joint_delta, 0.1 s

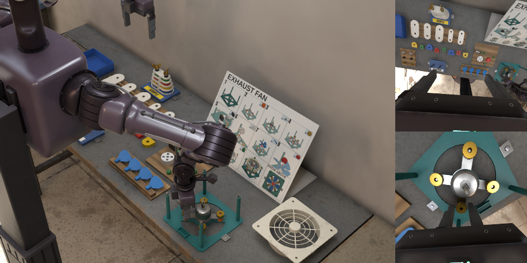R joints 69 64 -121 111 -44 -24 -13, 302 -287 40, 0 0 -100, -61 -79 -1, 31. L joints 136 20 -124 90 -75 42 153, 511 115 467, 0 0 -100, 0 -100 0, 110. Torso joints 924. Base. Camera -576 -1173 1452, 55 52 -65, 68 -73 -1

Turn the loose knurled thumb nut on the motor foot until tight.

R507498490501504500397490 L500500500501500500500500 B500500500
